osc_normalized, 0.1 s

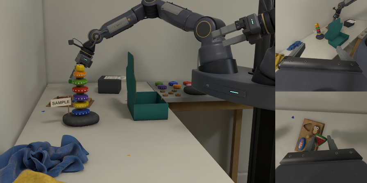R 526 -621 109, 48 -13 -87, -25 -97 0, 42. L 314 113 333, 52 -77 -37, -85 -44 -28, 110. Base. Camera 1097 877 407, -52 -83 -22, -85 53 1

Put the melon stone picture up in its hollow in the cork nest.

[0.065, 0.030, -0.013, 0.001, 0.002, 0.108, 0.42, 0.000, 0.000, 0.000, 0.000, 0.000, 0.000, -1.00, 0.000, 0.000, 0.000]
